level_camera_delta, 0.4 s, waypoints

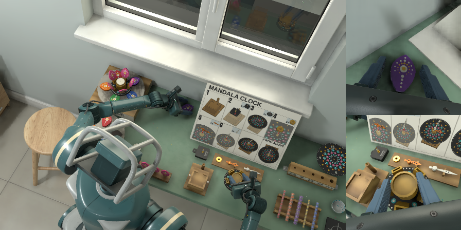R 377 1629 640, -15 64 75, 98 -1 20, 46. L 185 1738 1041, 75 62 22, 29 -1 -96, 62. Base. Camera 1759, 6 87 50, 100 -7 0

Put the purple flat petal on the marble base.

R500500500500500500488 L500500500500500500469 B500500500
